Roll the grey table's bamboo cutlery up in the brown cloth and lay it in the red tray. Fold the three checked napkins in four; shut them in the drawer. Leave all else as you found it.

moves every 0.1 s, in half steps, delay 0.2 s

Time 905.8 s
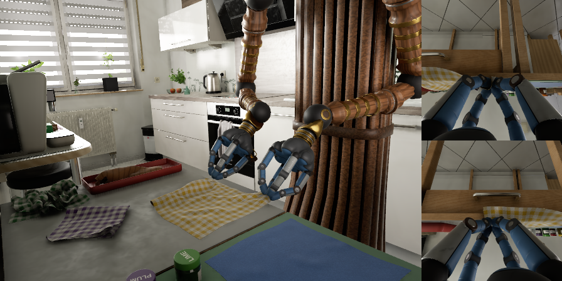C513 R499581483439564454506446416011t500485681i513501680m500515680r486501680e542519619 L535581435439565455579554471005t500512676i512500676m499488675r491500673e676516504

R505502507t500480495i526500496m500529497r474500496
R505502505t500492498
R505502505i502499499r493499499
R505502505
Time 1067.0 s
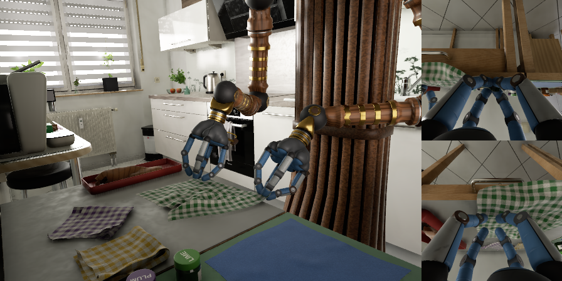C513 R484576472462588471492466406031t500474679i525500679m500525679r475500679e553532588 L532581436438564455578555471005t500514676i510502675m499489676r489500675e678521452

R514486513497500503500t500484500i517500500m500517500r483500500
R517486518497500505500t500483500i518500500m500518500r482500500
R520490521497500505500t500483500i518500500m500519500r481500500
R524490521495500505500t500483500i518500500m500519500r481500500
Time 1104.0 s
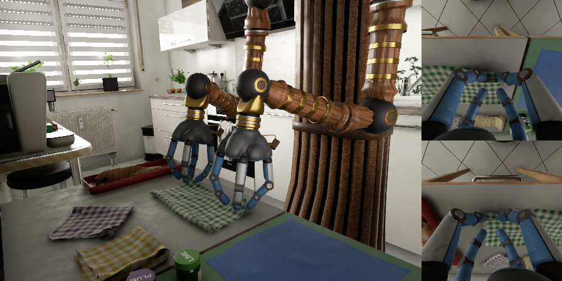C513 R477576467483598488486485402044t500468679i532500679m500531679r468500679e539534565 L512576416483598488598515484041t500531679i530500679m500470679r469500678e619535461

R505500507t500496500i504500500m500504500r496500500 L503498503t500505500i505500500m500495500r495500500
R505498507t500497500m500503500 L503496503
hold
L501500504
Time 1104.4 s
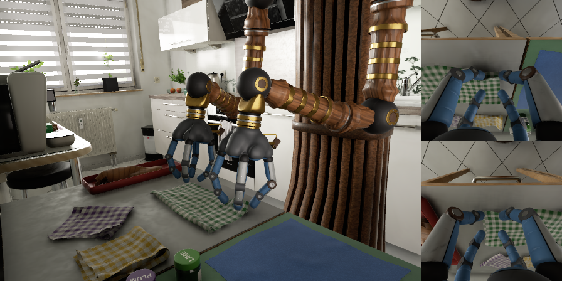C513 R478576467483598488486485402053t500464679i536500679m500536679r464500679e539534566 L513576416483598488598515484052t500536679i536500679m500464679r464500678e620535461

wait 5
R501500504
hold
hold
hold
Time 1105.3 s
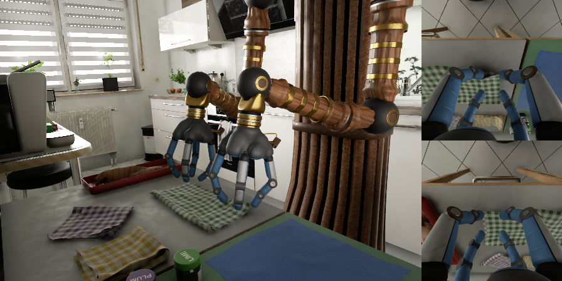C513 R478576467483598488486485402055t500463679i537500679m500537679r463500679e539534566 L513576416483598488598515484055t500537679i537500679m500463679r463500678e620535461

R506500509 L507500506
R511498515 L512498509
R515494515 L518496512
R515492515 L524494513
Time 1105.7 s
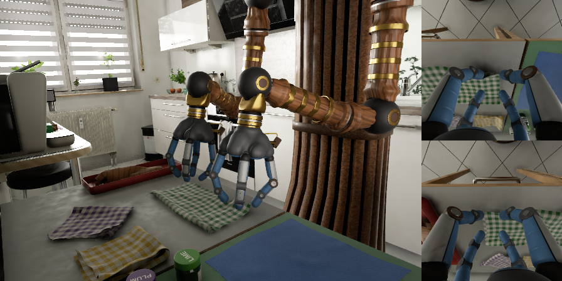C513 R479575468483598488486485402055t500463679i537500679m500537679r463500679e538534567 L514576417483598487598515484055t500538679i537500679m500463679r463500678e621535460

R512490509500498498500 L527488508
R510484502t500497500i503500500m500503500r497500500 L528482502500500502500t500503500i503500500m500497500r497500500e518498481
R511480496502500498500t500492500i509500500m500508500r491500500 L529480496t500509500i509500500m500491500r491500500
R511480496t500487500i514500500m500513500r486500500e552508429 L530478492498500502500t500513500i514500500m500486500r486500500
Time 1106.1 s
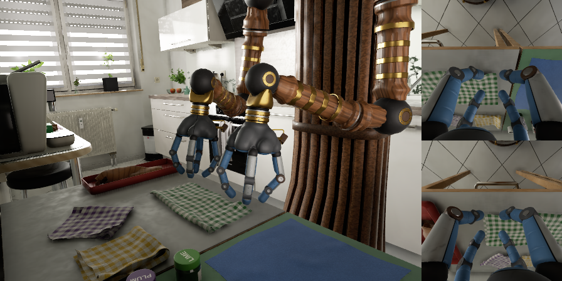C513 R481573469484598488487485402056t500462679i537500679m500538679r463500679e536534571 L519573418483598487598515484055t500538679i537500679m500463679r463500678e626535457

R511482494500500498500t500484500i517500500m500517500r483500500 L531476490498500502500t500514500i515500500m500485500r486500500
R509480494500500498500t500483500i518500500m500518500r482500500 L530476492498500502500i510500500
R512484492503500497500t500486500i514500500m500515500r486500500 L530478492497500503500t500504500m500495500
R510486492i509500500r491500500 L530480492497500503500
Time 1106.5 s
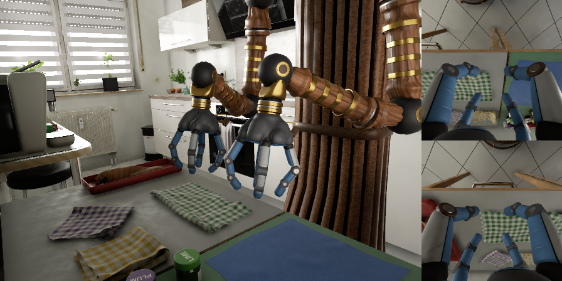C513 R484568467486598489487487402093t500443679i556500679m500556679r444500679e542535562 L526567416481597486597517484087t500554679i553500679m500447679r447500679e636534450

R510486490502502498500 L531482490497500503500
R507488487 L531482490
R505490485502500498500 L533482491497500503500
R503490484 L531484490497500503500
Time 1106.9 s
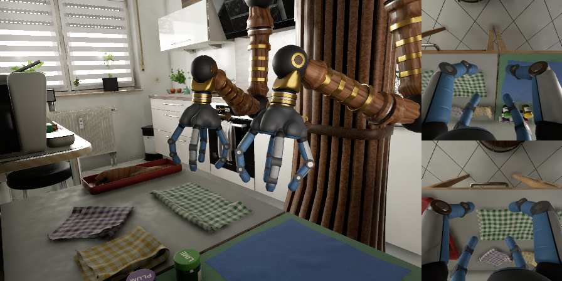C513 R486564464488599491486489402109t500435679i564500679m500564679r436500679e547535555 L532563413478596484597519484089t500555679i555500679m500445679r446500679e642532447

R504488482500500498500 L531484490497500503500
R502490480e543482413 L533484489497500503500
R501490478502500498500e541478411 L533486489497500503500
R503492476502500498500 L531486488497500503500
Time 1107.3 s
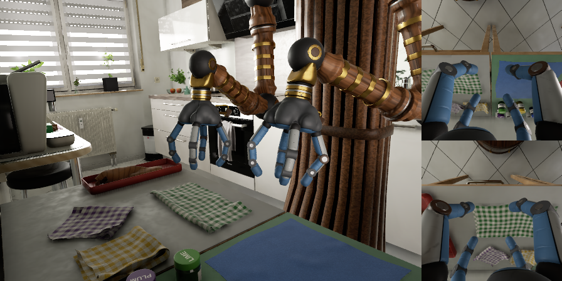C513 R486562460489599492486490401110t500435679i564500679m500564679r436500679e554534543 L539559411476595482596522483089t500555679i555500679m500445679r446500679e651530444

R499494477 L529488490
R500496482502500500500 L524490491498500502500e518492492
R499498487 L520492494498500502500
R500498490500502500500 L513494497
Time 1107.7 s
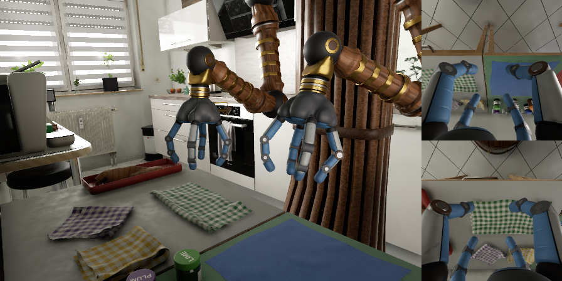C513 R486559454491599493486492401110t500435679i564500679m500564679r436500679e560530531 L545556407473594480596523483089t500555679i555500679m500445679r446500679e659527442

hold
hold
hold
L502502502
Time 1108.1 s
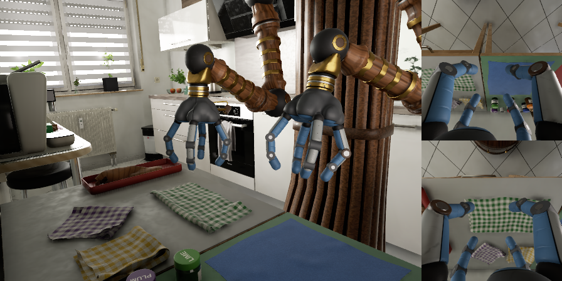C513 R485559452491599494485493401110t500435679i564500679m500564679r436500679e561529526 L548555406473594480596524483089t500555679i555500679m500445679r446500679e663526440

hold
hold
R503504503
hold
hold
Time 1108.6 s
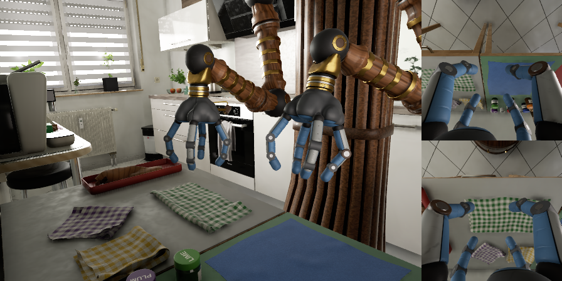C513 R485559452491599494485493401110t500435679i564500679m500564679r436500679e561529527 L548555406473594480596524483089t500555679i555500679m500445679r446500679e663525440

hold
R500504498500500498500 L501500504t500505500i505500500m500495500r495500500
R502506490 L503500505
R504510480500500498500 L505500503500500502500
R504512472501500496500 L507500504
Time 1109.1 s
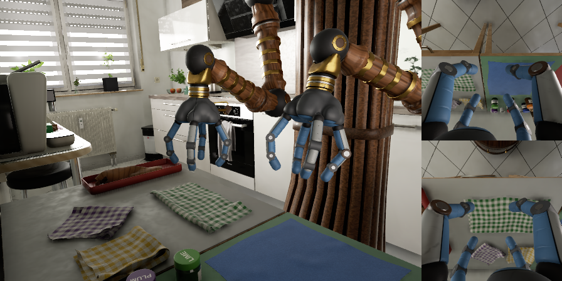C513 R486559451491599494485493401110t500435679i564500679m500564679r436500679e561529526 L548555406473594480596524483092t500556679i556500679m500445679r445500679e663525440

R502518470503500497500 L509500504498500502500
R503522468503500497500 L507498504
R502524470503500497500 L507498504
R502526472501498496500 L509498506500500502500
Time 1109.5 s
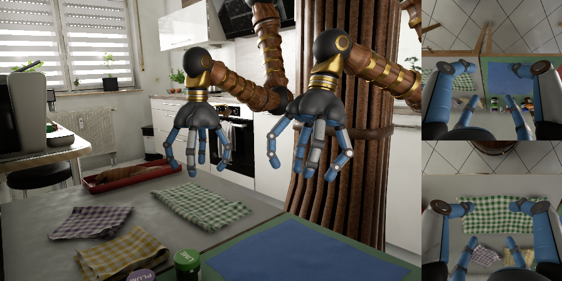C513 R486562445494600496485495401110t500435679i564500679m500564679r436500679e562526519 L549555406472594479595525483099t500560679i559500679m500441679r441500679e666524440

R501530476501500496500 L509500506
R498532479501500496500 L509500506498500502500
R498534481501500496500e493478456 L509500504
R499538485503500497500 L509500504
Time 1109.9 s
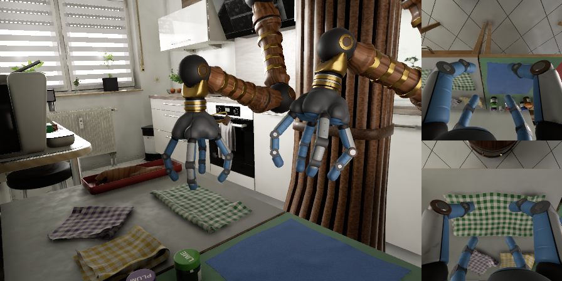C513 R486568438498600498485498401110t500435679i564500679m500564679r436500679e561523512 L551554407471593479595526483099t500560679i560500679m500441679r441500679e669523440

R500536492 L507498504500500502500
R500532500 L505498505
R501524504498500500500 L505500505
R501516504
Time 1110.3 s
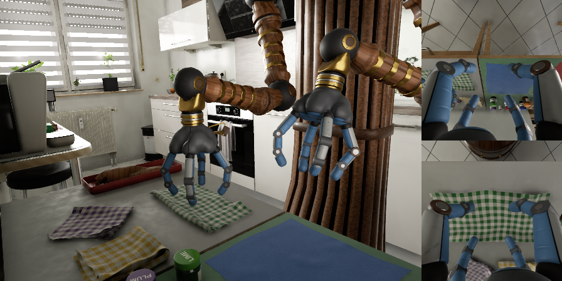C513 R486576434500600500486500401110t500435679i564500679m500564679r436500679e560521508 L552554407470593478595527482099t500560679i560500679m500441679r441500679e672522440

R502510502
hold
hold
L501500504
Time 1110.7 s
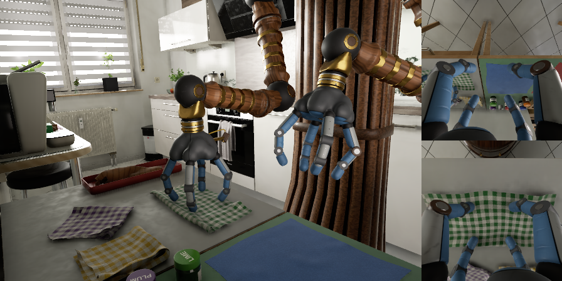C513 R486580434501600500486500401110t500435679i564500679m500564679r436500679e560522509 L553553407470593478595527482099t500560679i560500679m500441679r441500679e672522440

hold
hold
R501500504
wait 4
R502504502
hold
R501504504
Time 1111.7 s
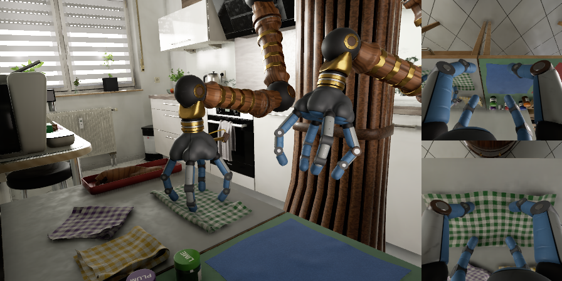C513 R486580434501600500486500401110t500435679i564500679m500564679r436500679e560522509 L553553407470593478595527482099t500560679i560500679m500441679r441500679e672522440

R501504504
R501506504
R502506502
R502506502
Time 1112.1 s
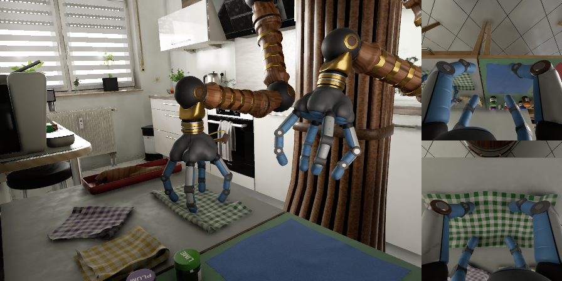C513 R486580434501600500486500401110t500435679i564500679m500564679r436500679e560522510 L553553407470593478595527482099t500560679i560500679m500441679r441500679e672522440

R502506502500496500500
R500504500500492500500
R498504498500488500500
R499504496500484500500
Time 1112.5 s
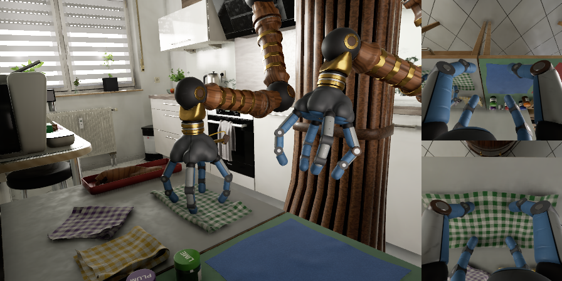C513 R486581434500600500487500401110t500435679i564500679m500564679r435499679e560522510 L553553407470593478595527482099t500560679i560500679m500441679r441500679e672522440

R501504496500480500500
R501504496500476500500r500501500
R501506496500474500500r500502501
R502506498500474500500
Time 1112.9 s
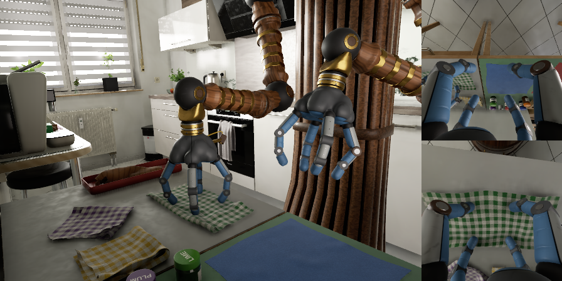C513 R485581432500600500499500400110t500435679i565500679m500564679r435499679e558522509 L553553407470593478595527482099t500560679i560500679m500441679r441500679e672522440

R502506498500474500500
R502506498500476500500
R502506498500476500500
R502504500500474500500i500499501
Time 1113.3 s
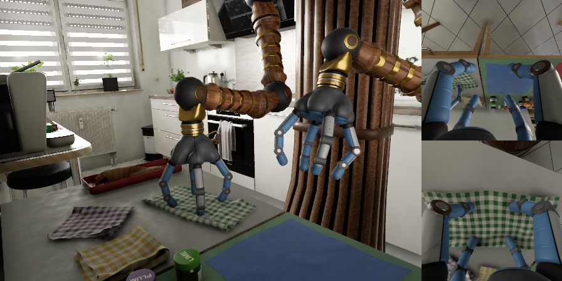C513 R485581431500600500520500402110t500435679i565501679m500564679r436499679e556522510 L553553407470593478595527482099t500560679i560500679m500441679r441500679e672522440

R502506502500474500500r499502500
R502506502500474498500
R501506504500476500500i501498501
R501506504500476500500
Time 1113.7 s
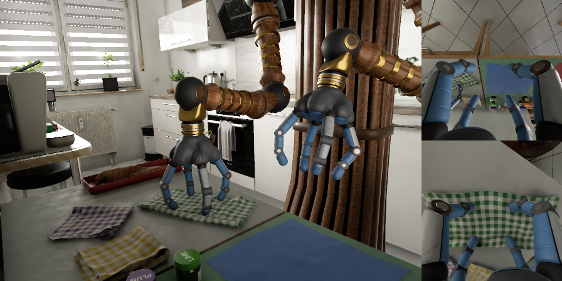C513 R486581430500600500536500407110t500435679i564501679m500564679r436500679e555522510 L553553407470593478595527482099t500560679i560500679m500441679r441500679e672522440

R501506504500474500500
R501506504500474500500i501498500
R501506504500476500500i501498500r499500500
R501506504500474500500i501498500
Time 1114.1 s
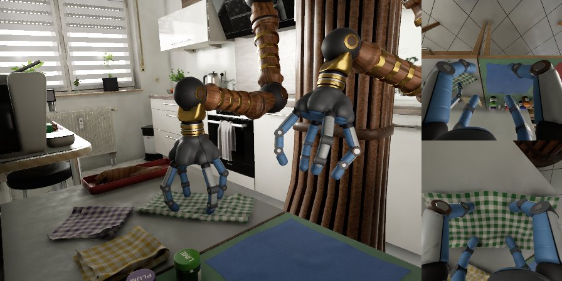C513 R486581430500600500553500415110t500435679i565501679m500564679r435501679e554523511 L553553407470593478595527482099t500560679i560500679m500441679r441500679e672522440

R501506504500474500500
R501506504500476500500
R501506504500476500500
R501508504500474500500
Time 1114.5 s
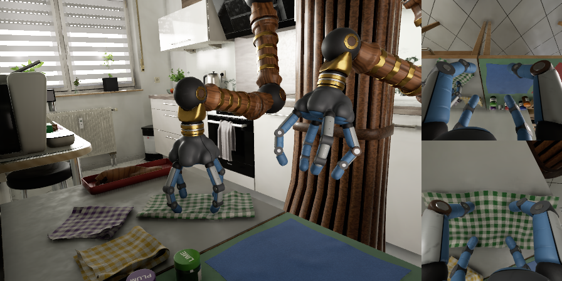C513 R486581430500600500570500428110t500435679i565500679m500564679r435500679e552523512 L553553407470593478595527482099t500560679i560500679m500441679r441500679e672522440

R501506506500474500500i500499500
R500506508500474500500
R498506510500474500500
R498506512500476500500r500501501
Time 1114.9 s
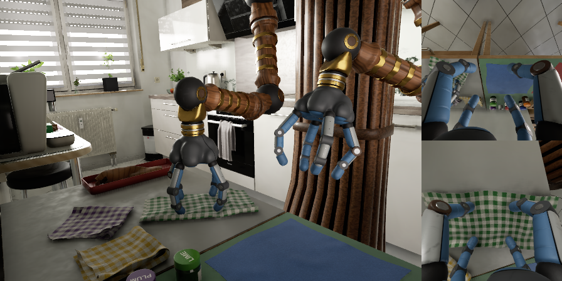C513 R486581430500600500582500443110t500435679i565500679m500564679r435500679e550524514 L553553407470593478595527482099t500560679i560500679m500441679r441500679e672522440

R497506514500476500500
R497506516500474500500i501499500
R496508518500474500500
R496508520500476500500r502502500
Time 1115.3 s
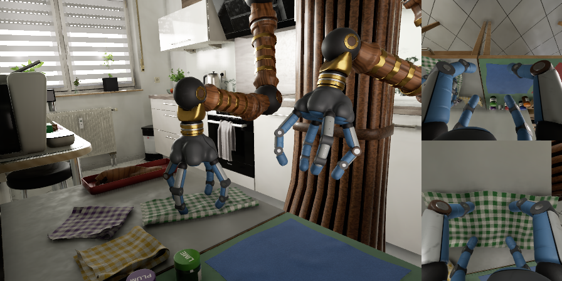C513 R485581432500600500591500459110t500435679i564500679m500564679r434500679e549525516 L553553407470593478595527482099t500560679i560500679m500441679r441500679e672522440

R497506526500480500500
R495506532500482500500
R494508536502484500500r502500500
R494508536502486500500
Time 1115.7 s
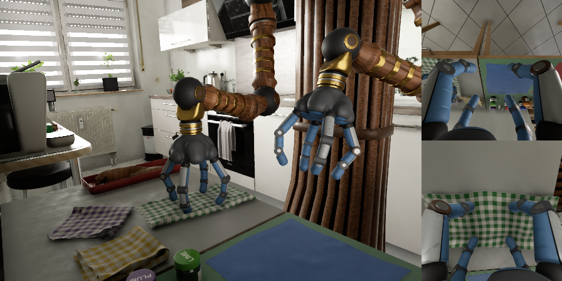C513 R484581435500600500596500473110t500435679i564500678m500564679r434501679e548526519 L553553407470593478595527482099t500560679i560500679m500441679r441500679e672522440

R496508530500490500500
R497506522500494500500r502499500
R499506514i503500501
R500506508m501500501r502499500
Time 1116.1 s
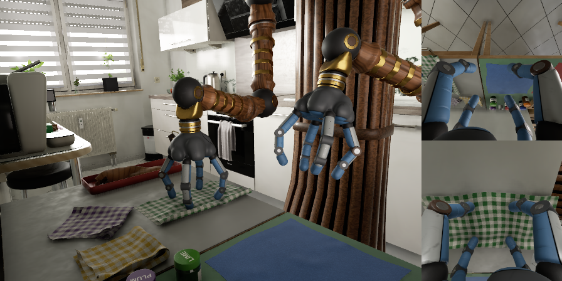C513 R483581441500600500599500484110t500435679i564499678m499565679r435501679e548528524 L553553407470593478595527482099t500560679i560500679m500441679r441500679e672522440

Rr502499500
Ri503501501r501499500
hold
R500508508500498500500m502501500
R502506511
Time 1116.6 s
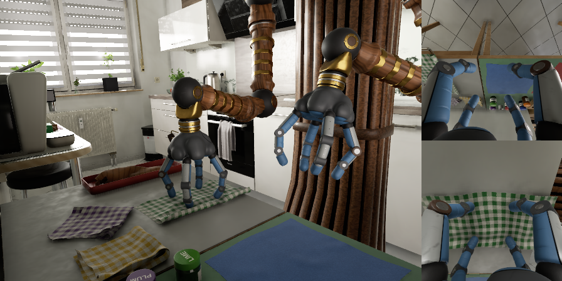C513 R483581442500600500599500485110t500435679i565500679m500564679r436500679e547529525 L553553407470593478595527482099t500560679i560500679m500441679r441500679e672522440

R501506515r500499500
R503506517r500499499
R502508521i502500500
R502508521
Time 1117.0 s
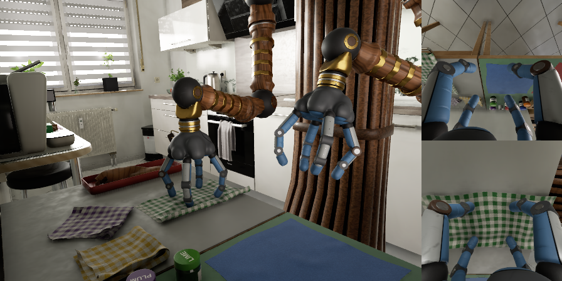C513 R483581444500600500599500486110t500435679i565500679m501565679r436500679e547529526 L553553407470593478595527482099t500560679i560500679m500441679r441500679e672522440

R502506521m500500499
R502506519r500501501
R501508515
R501508513i503499501m499500501r500501501
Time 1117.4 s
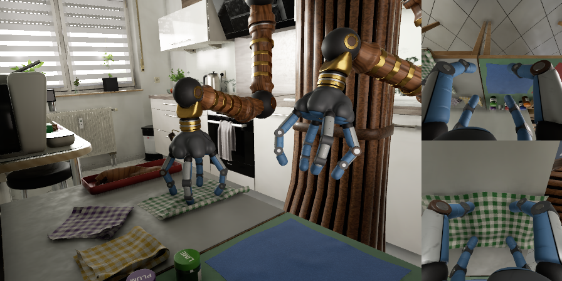C513 R483581447500600500599500486110t500435679i564501679m501565678r436499678e547530529 L553553407470593478595527482099t500560679i560500679m500441679r441500679e672522440

hold
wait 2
Rr502500500
hold
hold
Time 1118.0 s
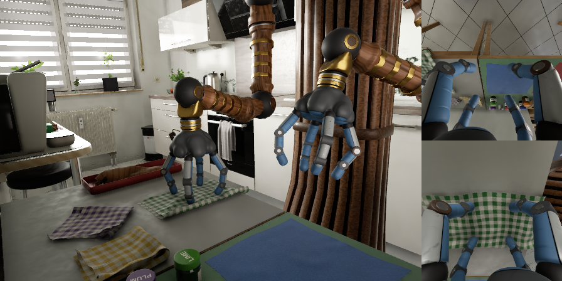C513 R483581448500600500599500486110t500435679i564500679m500565679r434500679e547530531 L553553407470593478595527482099t500560679i560500679m500441679r441500679e672522440

R501496506r502501500 L501502504t500503500i503500500m500496500r496500500
R499484506i504499501r503501500 L498502508498500500500t500505500i505500500m500495500r494500500
R497468505i501500500r501500500 L496502511r495500500
R497460505i498500500 L495504513
R497474505r499499500 L498504512
Re483492482 Lm500499500
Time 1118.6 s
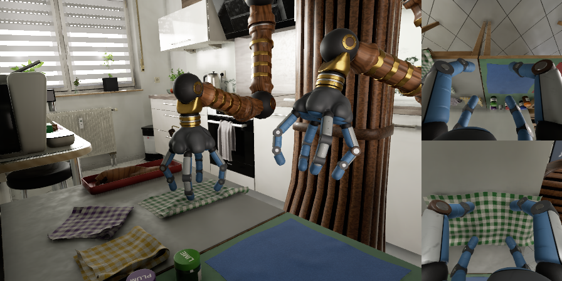C513 R483577449500600500599500486110t500435679i567500680m500565679r436501679e547530530 L552554408470593477595527482107t500564679i563500679m500437679r436500679e672522440

Rr499500500e478494489
Re475496493
Re477496491
R502500502500500500500e480496490
